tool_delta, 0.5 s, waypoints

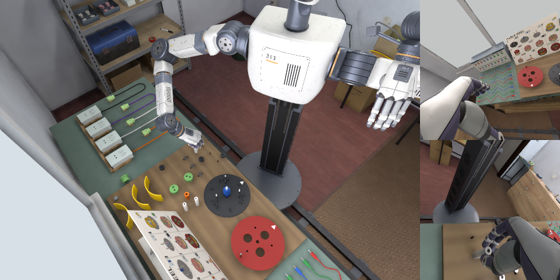R -145 1105 768, 0 100 0, 100 0 -2, 10, tips 15 30 124, 24 55 125, 6 54 126, -10 40 66, -21 39 59. L 422 609 523, 0 100 0, 46 0 89, 96, tips 15 12 123, 21 -106 124, 4 -106 125, -13 -107 122, -28 -104 102. Base. Camera 1177, -5 81 58, 100 7 0

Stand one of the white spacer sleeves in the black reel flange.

R492506460501501502490t501515496i498492498m500496497r500500494l501501495 L500500500 B500500500
